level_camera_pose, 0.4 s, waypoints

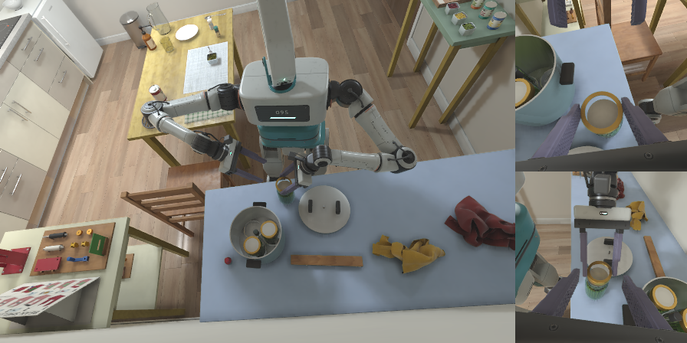R -156 887 480, 71 69 -13, -18 0 -98, 75. L -79 998 465, -60 80 1, 0 0 100, 72. Base. Camera 1161, -17 87 47, 98 19 0
R461722370571569487482500402075 L480749366440580501500500600072 B500500500

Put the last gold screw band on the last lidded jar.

L480754367440580501501500600062
